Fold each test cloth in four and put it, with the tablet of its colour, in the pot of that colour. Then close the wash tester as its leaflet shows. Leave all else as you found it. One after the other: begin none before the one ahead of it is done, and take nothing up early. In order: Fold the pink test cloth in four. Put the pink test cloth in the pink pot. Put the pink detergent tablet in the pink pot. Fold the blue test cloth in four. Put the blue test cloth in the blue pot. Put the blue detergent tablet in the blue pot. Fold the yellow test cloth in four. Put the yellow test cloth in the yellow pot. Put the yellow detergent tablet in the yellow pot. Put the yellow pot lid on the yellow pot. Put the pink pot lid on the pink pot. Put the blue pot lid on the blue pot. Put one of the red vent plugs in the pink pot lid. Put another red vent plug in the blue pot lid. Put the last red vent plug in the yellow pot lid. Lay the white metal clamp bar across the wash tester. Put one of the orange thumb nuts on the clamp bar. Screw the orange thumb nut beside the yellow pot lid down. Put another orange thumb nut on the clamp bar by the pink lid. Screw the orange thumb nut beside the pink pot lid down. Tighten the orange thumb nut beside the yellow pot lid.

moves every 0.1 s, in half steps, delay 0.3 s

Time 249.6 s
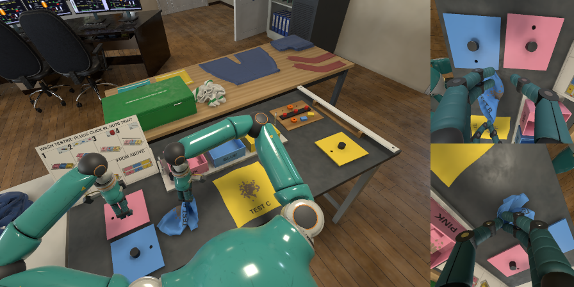C546 R465679361500600500490500400000t500493643i512507645m488507645e534627394 L411667343500600500458500591025t500522645i512480646m488480646e373625282

R520532539500484500500 L510502502
R520530539500482500500 L508502500
R522530541500480500500 L508502500
R522528541500478500500e532514508 L510502500
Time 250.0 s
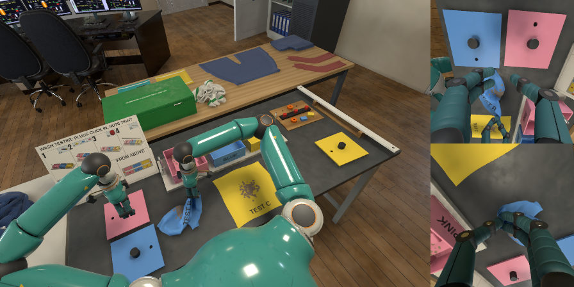C546 R470687369500600500502500400000t500493643i512507645m488507645e540633397 L414667344500600500458500591025t500522645i512480646m488480646e373624283

R522526541502478500500 L510502502
R524524541502478500500 L508500502
R522522539500478500500 L508500500
R520518535500482500500 L508500500
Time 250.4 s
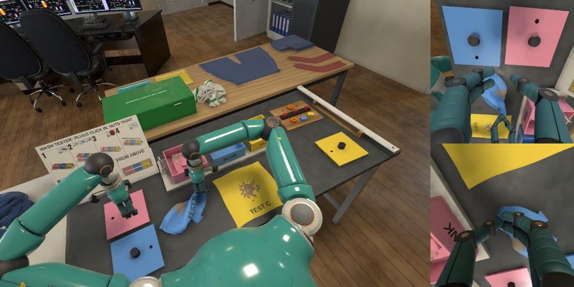C546 R474693378500600500518500402000t500493643i512507645m488507645e547637399 L416668344500600500458500591025t500522645i512480646m488480646e374624284

R513512525500488500500
R507506514500492500500 L502500500
R504502506
hold
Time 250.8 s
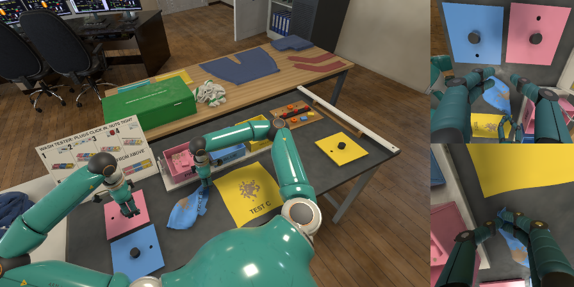C546 R479698386500600500532500405000t500493643i512507645m488507645e553641400 L417668344500600500458500591025t500522645i512480646m488480646e374624285

hold
hold
R496494496500502500500 L500500500500500498500
R492486494500504500500 L500500500502500496500i500499500m500499500
R486472489500506500500 L500498500504500492500
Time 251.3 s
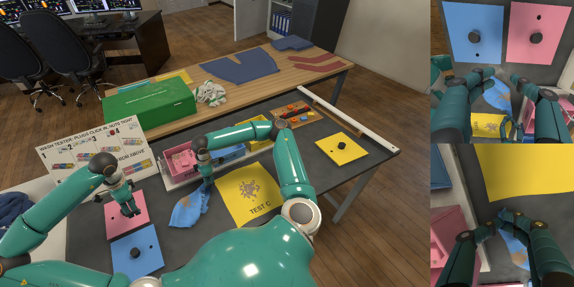C546 R480698387500600500534500406000t500493643i512507645m488507645e553641400 L417668344500600500458500591025t500522645i512480646m488480646e374624285

R483462485500510500500 L500498500504500490500t500501500i500498500m500498500
R479454479500512500500 L500496500507500488500
R475446479500514500500 L500496500507500486500t500502500i500498500m500498500
R475444479500514500500e473466489 L500496500507500484500
